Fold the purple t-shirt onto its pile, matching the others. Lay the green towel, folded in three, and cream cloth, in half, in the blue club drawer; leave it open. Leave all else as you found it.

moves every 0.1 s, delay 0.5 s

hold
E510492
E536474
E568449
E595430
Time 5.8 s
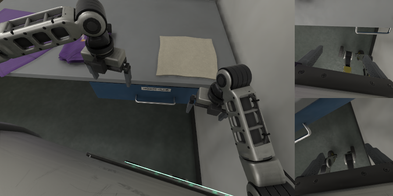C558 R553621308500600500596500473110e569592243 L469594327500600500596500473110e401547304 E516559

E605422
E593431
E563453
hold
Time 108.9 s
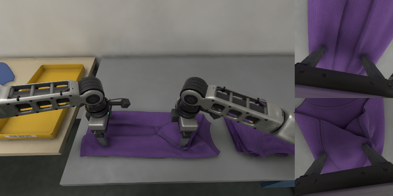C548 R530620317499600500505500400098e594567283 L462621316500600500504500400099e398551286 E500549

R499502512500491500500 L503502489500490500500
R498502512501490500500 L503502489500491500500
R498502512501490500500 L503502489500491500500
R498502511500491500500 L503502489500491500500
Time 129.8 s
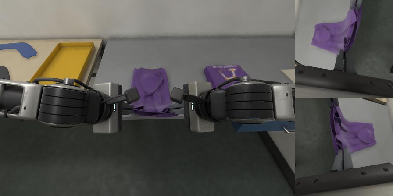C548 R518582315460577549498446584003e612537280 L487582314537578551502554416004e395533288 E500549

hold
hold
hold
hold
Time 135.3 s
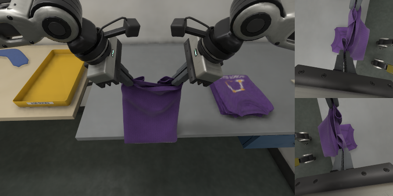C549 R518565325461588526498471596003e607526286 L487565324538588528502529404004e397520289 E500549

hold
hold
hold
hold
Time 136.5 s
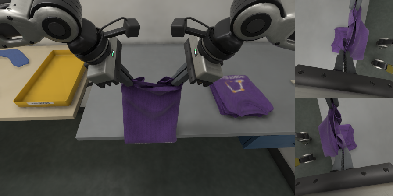C548 R518564325461588527498470595003e607526286 L487564324538588528502530405004e397520290 E500549

R499517511494500498500 L499517511494500502500
R499521514493500497500 L498521514493499502500
R499520514494501497500 L498520513493499502500
R499519513494501497500 L499519513493499503500
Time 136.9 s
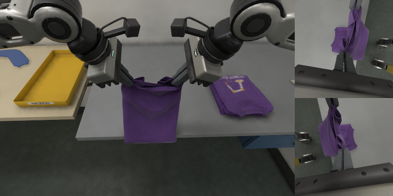C548 R518564325461588527498470595003e607526286 L487564324538588528502530405004e397520290 E500549

R499519513493500497500 L499520513493500503500
R499520514493500497500 L499519514494500502500
R499520513494501497500 L498519513494499502500
R499519513494501498500 L498519513493499503500
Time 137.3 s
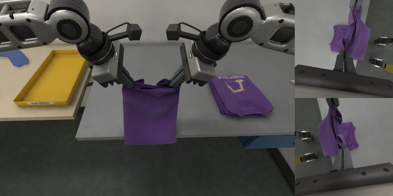C548 R518571329464591519497478598003e603529290 L487571329536591521503522402004e400524292 E500549

R499519513494500498500 L499520513493500503500
R500521511493500498500 L499520511493500501500
R500521508492500499500 L499521508492499500500
R500521507492500500500 L500521507492499500500e513508506
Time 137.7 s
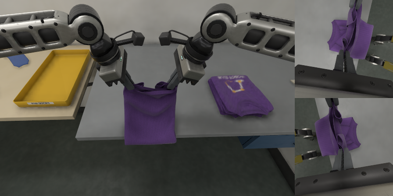C548 R517579335467594511497487599003e599531294 L487579334533594513502513401004e404527295 E500549

R500521507492500500500 L500521507492500500500
R500521507492500500500 L500521508492500500500
R499521507492500500500e483508506 L500521507492500500500
R500521507492500500500e481507507 L500521507492500500500
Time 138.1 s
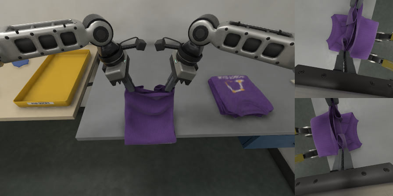C548 R517587340470595502497497600003e592535297 L486587339530595503502503400004e409531298 E500549

R500520507492500499500 L499520506492500500500
R500513504 L500513504
hold
R501500500500501500500 L500499500500500500500
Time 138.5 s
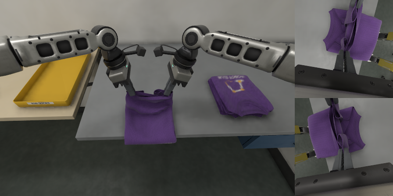C548 R517597343470595490497510599003e586540300 L486597342530595492503490401004e415535301 E500549

hold
hold
hold
hold
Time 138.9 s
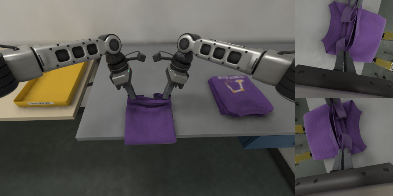C549 R517605345471594480497520598003e579543302 L486605345530594482503480402004e422540302 E500549

R500489496504500500500 L500490496504500500500
R500479491507500500500 L500479491507500500500
R500474488509500500500 L500474488509500500500
R500475488508499501500 L501475487508500500500
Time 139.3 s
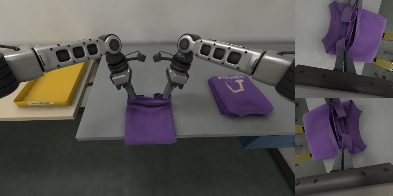C548 R517605346471594480498520598003e579543302 L486604345530594482503480402004e422540302 E500549

R500475488508499501500 L501476488508500500500
R500476488508500500500 L500476488508500500500e483483493
R500480484508500500500 L500480484508500500500
R500485480507500500500 L500485479507500500500
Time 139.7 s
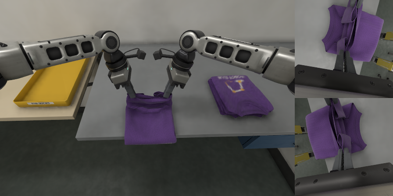C548 R517599343471595487498513599003e583541301 L486599342530595489503487401004e417538301 E500549

R501488477506500500500e516491491 L501488477506500500500
R501487477506500500500 L501488477506500500500
R500487477506500501500 L500487477506500501500
R500490478506499500500 L500489478506500501500
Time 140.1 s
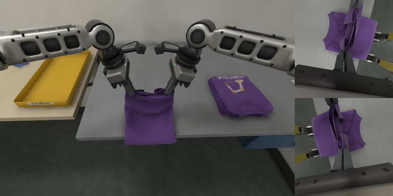C548 R517589338471596499497500600003e592536297 L486588337530595501503500400004e409532298 E500549

R501501481505500500500 L501501481505500500500
R501513484504500500500 L501513485504500500500
R500519486503500500500e503505496 L500519486503501500500e497506498
R500518489502500500500e504507496 L500519489503501500500e499505499
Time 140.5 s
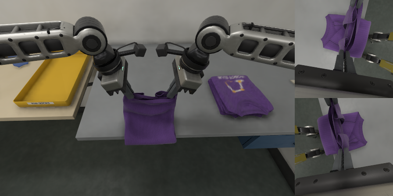C548 R517582327470595510498488599003e600531292 L486582326529595512503512401004e402527294 E500549

R500514500499500500500 L500515500499500500500
R500510512496500500500 L500510512495500500500
R499508519494500500500 L500508519494500500500
R499508519493500500500 L500507519494500499500
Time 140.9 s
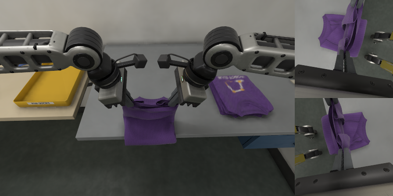C548 R518584320470594516497482598003e603532290 L487584319529594518503518402004e401527293 E500549

R500507519493500500500 L500507519494500499500
R500508519494500500500 L499508519494500500500
R500512518493500500500 L499511518493500500500
R499515517492500500500 L500515517492500500500
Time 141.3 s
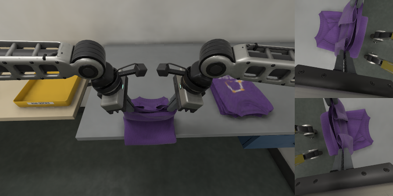C548 R517590323470595512497487599003e602535291 L486591322529595513503513401004e402530294 E500549

R499516517492500500500 L499517517491499500500
R500516517492500499500 L499516517491500500500
R500516518492500499500 L500516518492500500500
R500516516492500500500 L500515517492500500500
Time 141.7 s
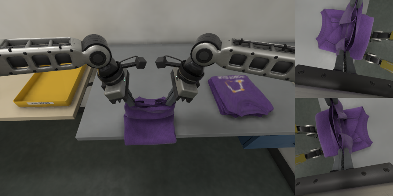C548 R517594331470595502497498600003e596537294 L486594330530595504502503400004e406532296 E500549

R500510510495500500500 L500510510
hold
hold
hold
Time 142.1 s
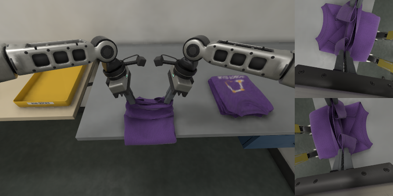C548 R517601337471595491497509600003e591540297 L486601336530595492502491400004e411536299 E500549

L499500500499500500500
hold
hold
hold
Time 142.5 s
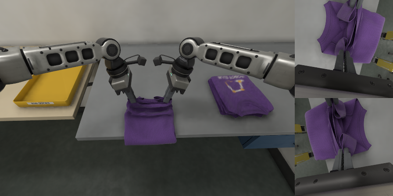C548 R517604341471594485497515599003e585543300 L486604340530595487503486401004e416539301 E500549

hold
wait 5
R500503506498500500500 L500503505498500500500
R500505511496500500500 L500506511496500500500
R499507513495500500500 L500507514495500500500
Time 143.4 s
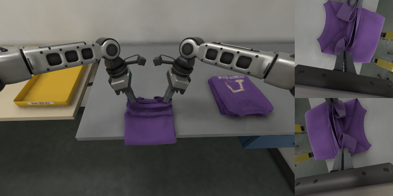C548 R517604341471594485497515599003e585542300 L486604340530594487503485401004e416539300 E500549

R499507513495500500500 L499506513495499500500
R500506513495500499500 L499506512495499500500
R500506514496501499500 L499507513495500500500
R500508511497501500500 L500509511496500500500
R500510507497500500500 L500510507497500500500
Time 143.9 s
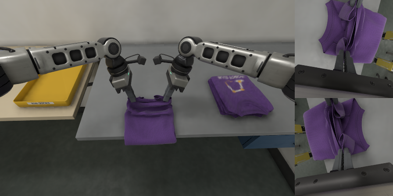C548 R517606345471594481497519598003e580544301 L486606344530594482502480402004e421541302 E500549

R500510506497500500500 L500510505497500500500
R500510506496500499500 L500510506496500500500
R500511506496500499500 L500510506496500500500
R499510505497500500500 L500510505497500500500
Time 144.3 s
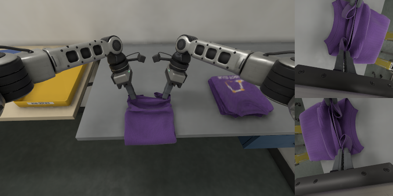C548 R517608350471592475498525597003e572545303 L485608349530592476503474404004e427542303 E500549

R500506502
hold
L499500500500500501500
hold
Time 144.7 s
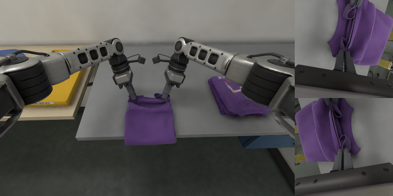C548 R517613352471591470498531595003e563546304 L485613351531591471503469405004e436545304 E500549

hold
hold
R500491498502500500500 L501491497502500499500
R500482494504500501500e536491500 L501482494504500499500e465488500
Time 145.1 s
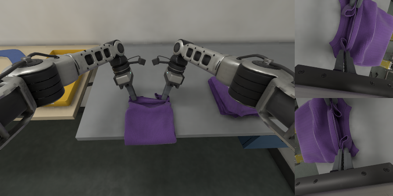C548 R517615353471590469498532595003e556547305 L485615352531590470503467406004e442547304 E500549

R500476491505500502500 L500476492506499499500e462483500
R500473489506500502500 L500473490506499498500
R500470489507500502500 L500470488507500498500
R499469488507500502500 L501469488507500498500
R499469488507500502500 L501469488507500498500
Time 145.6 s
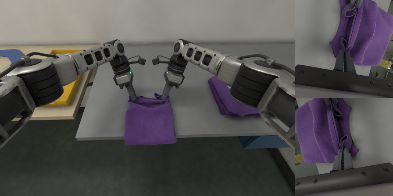C548 R517614353471591470498531595003e559547304 L486614352530591470503468405004e440546304 E500549

R500470489507500502500 L501469489507500498500
R500471488507500502500e523484492 L501471488507500499500
R500476484506500501500 L500475484506500500500
R501480480505500501500 L500480481505500500500
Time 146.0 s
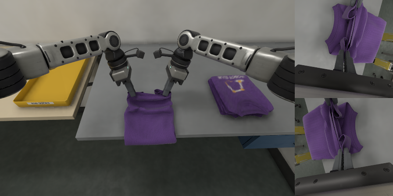C548 R517602349469593479497521598003e577542303 L485602348532593480503478402004e423539303 E500549

R500481480505500501500 L500482480505500500500e484488492
R500481480504500500500 L501482479505500500500e486486493
R500482479505500500500 L501482479505501500500
R501482479505499500500 L500482479505501500500
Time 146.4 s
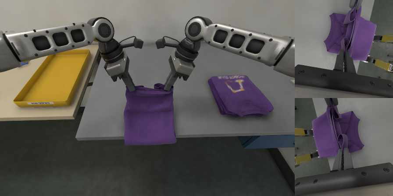C548 R517588343466594491497509600003e590534299 L486588342534594492503490401004e411531299 E500549

R501481480505499500500 L500481480505500500500
R500482480505500500500 L501481480505500500500
R500482480505500500500 L501482480505500500500
R500483479504500500500 L500484479505500500500
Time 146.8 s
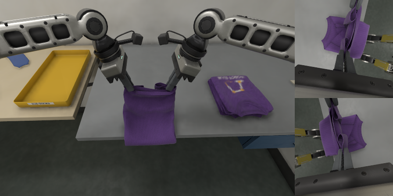C548 R517580335466594497498502600003e595531296 L486581334534594499503498400004e406527297 E500549

R501489478503500500500 L500489477503500500500
R501494477503500500500 L501493477502500500500
R501496477502500500500 L501496477502500500500
R500496476502500500500e507494494 L501497477502500500500e496492496
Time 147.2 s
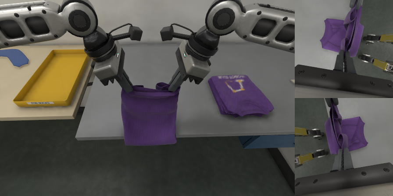C548 R517571325466594505497493600003e602527291 L486571324534594507503506400004e400521293 E500549

R500496476502500500500e506492494 L500496476502500500500
R500500479502499500500e506497495 L500500479502500501500
R500511487502499500500 L501510487502501500500
R500520494502500500500 L501520494502501500500
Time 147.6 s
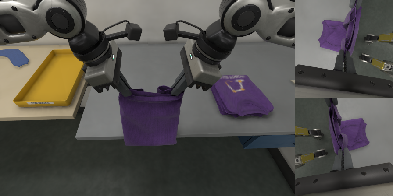C548 R518567316466593510498488599003e605525289 L487567315534593511503511401004e398519291 E500549

R500524497502500500500 L500524497502500500500
R500524497502500500500 L500524497503500500500
R501524497502500500500 L500524496503500500500
R500521497502500500500 L500521497
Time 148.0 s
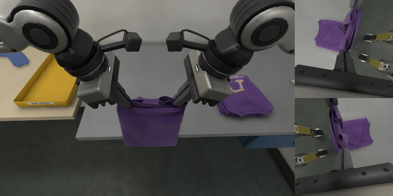C548 R518567306465593513497485599003e608524286 L487567305534593515503515401004e396518289 E500549

R500512498 L500512499501500500500
hold
hold
hold
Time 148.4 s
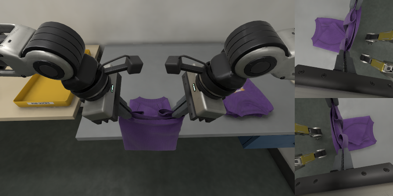C548 R518576304466593516497482598003e608528286 L487576303534592517503517402004e396522290 E500549

hold
hold
hold
hold
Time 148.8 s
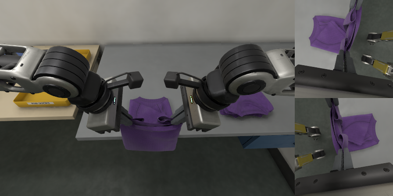C548 R518581303466592517497481598003e608532285 L487581303534592519503519402004e396525290 E500549

hold
R500500501 L500501501
R500503507499500499500 L500504507499500502500
R500507514498501498500 L499507513498499503500
R500509517497501497500 L499508517498499503500
R500508517497500497500 L499508517497499503500
R500507517497500498500 L499506517497500502500
R500506518497501499500 L500505519497500501500
R500505519496500500500 L500505520496500500500
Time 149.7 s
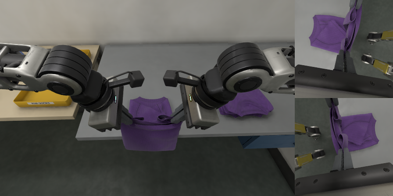C548 R518583307467593516498482598003e607532286 L487583306532593518503518402004e398526291 E500549

R499504519496500500500 L500505519496500500500
R499504519496500500500 L499504519496500499500e506499504
R500505519496500500500e491499507 L499505519496500499500
R500507518496500500500 L499507518495500500500
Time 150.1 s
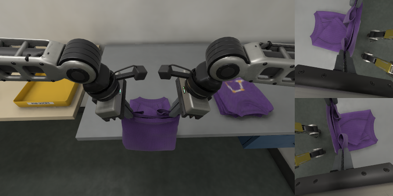C548 R518586314470595511498488599003e604533289 L487586313529595513503513401004e400527293 E500549

R500510517495500500500 L500510516495500500500
R500512516494500500500 L500512516495500500500
R499511516495500500500 L500512516495500500500
R499511515495500500500 L499511516495500500500
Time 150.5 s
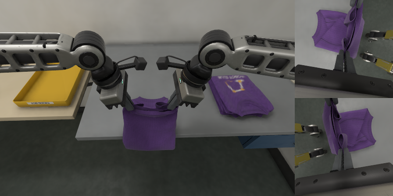C548 R517587321470595505497494600003e601533291 L486587321530595508503507400004e402527294 E500549

R500512515495500500500 L499511515494500500500
R500511516495501500500 L499511516494499500500
R500512516494501500500 L500511515495499500500
R500513514494500500500 L500513514495500500500
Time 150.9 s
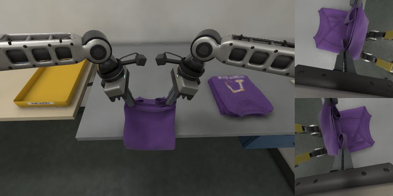C548 R517592329470595498497502600003e597535294 L486592328529596500502499400004e405529296 E500549

R500514512495500499500 L500515512495500500500
R499515511495500499500 L500515512495500500500
R499516511495500500500 L499515512495500500500
R500515512495500500500 L499515511495500500500
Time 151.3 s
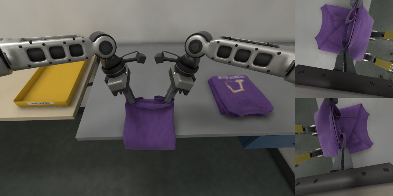C548 R517598336470595489498511599003e590539298 L486598335530595491503489401004e411534299 E500549

R500515512495500500500 L500515511495500500500
R500515512495500500500 L500515512495500500500
R500514511496500500500 L500514511495500500500
R500508507 L500509507497500500500
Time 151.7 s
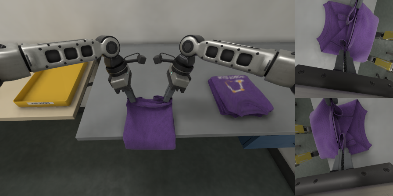C548 R517604341471594481497519598003e583542301 L486604341530594483503481402004e418538301 E500549

R500503502499500499500
hold
hold
hold
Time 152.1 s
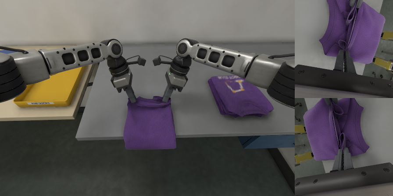C548 R517610346470592474497526596003e574546303 L486611346530592476503474404004e427543303 E500549

R500504503498500500500 L500504502498500500500
R500508505497500500500 L500508505496500500500
R500510506496500500500 L500511506496500500500
R500509506497500500500 L500509505497500500500
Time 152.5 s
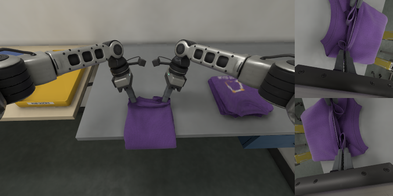C548 R517611347471592473497527596003e572546303 L486611346530592475503473404004e428543303 E500549

L500505502498500500500
R500502501 L500502501
R501501500
hold
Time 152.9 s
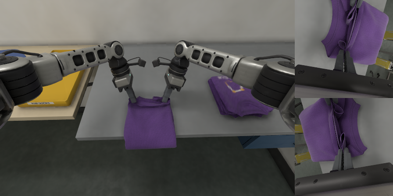C548 R517614349471591470497531595003e566547304 L486614348530591471503469405004e433545304 E500549

hold
R500500500499500500500
R500500500499500500510 L500500500500500500510
R499501501 L500500501500500499509
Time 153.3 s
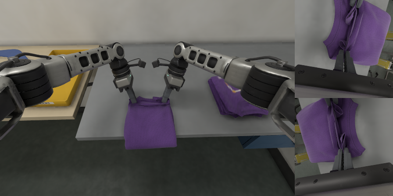C548 R517615350471590469497532595003e563548304 L486615349530590470503468405004e436546304 E500549

R500501501500500500518 L500501502500500499510
R500501503501500500500 L500501503501500500500
R500500506504500500505 L501500505503500500504
R499500510508500500500 L500500510508500500500
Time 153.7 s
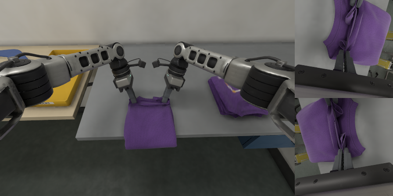C548 R517615350471590468497533594003e563548304 L486615349530590470503468405005e436546304 E500549

R499500513511501500500 L500500513511500500500
R500501512511501500500e513495501 L499500513511500501500
R500500511509500500500 L500500511509500501500
R500499510508500500500 L499500510508499500500e492494500
